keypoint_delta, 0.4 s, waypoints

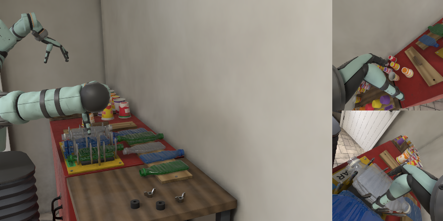R -337 431 1389, 0 100 0, -37 0 93, 58, tips 12 -9 104, 12 87 105, 5 37 57. L -515 166 1629, 0 100 0, -84 0 -54, 81, tips 13 10 103, 18 -89 104, 3 -90 105. Base. Camera 506, 0 25 97, 100 2 0

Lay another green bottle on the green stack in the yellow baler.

R500485500502501496499501504t501500500i500501500m500500505 L500500500500500500500500500 B500500500
